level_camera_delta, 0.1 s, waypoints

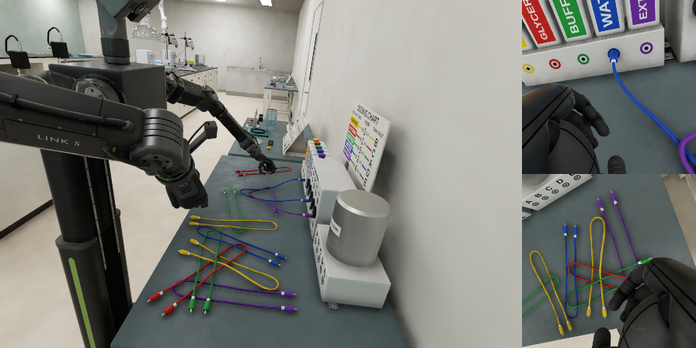R -114 264 510, -19 32 93, 41 88 -22, 11, tips 14 23 91, 15 56 92, 5 37 62, -8 34 55, -18 33 50. L 85 576 1269, 14 89 -43, -95 0 -31, 13, tips 14 -22 91, 14 -57 92, 6 -36 63, -8 -34 56, -18 -33 50. Base. Camera 628, 4 41 91, 100 -9 0

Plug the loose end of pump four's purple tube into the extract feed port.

R500500500500500500499t500500500i500499500m500500500r499500500l500500501 L499501501500500500501t500500499i499500500m500500499r500500500l500500500 B500500499
